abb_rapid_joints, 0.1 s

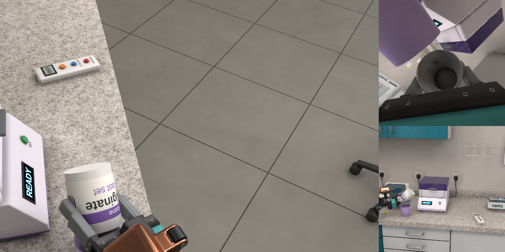R joints -71 -11 131 -125 56 154, 400 509 142, 88 45 13, -47 82 34, 70. Camera -53 525 719, 69 -24 -68, -26 -96 7
MoveAbsJ [-70.7,-10.7,131.0,-125.0,56.4,154.4], vmax, fine, tool0;
g_MoveTo 70.0;

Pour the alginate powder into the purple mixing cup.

MoveAbsJ [-71.0,-9.7,132.6,-133.0,63.8,156.7], vmax, fine, tool0;
g_MoveTo 60.4;
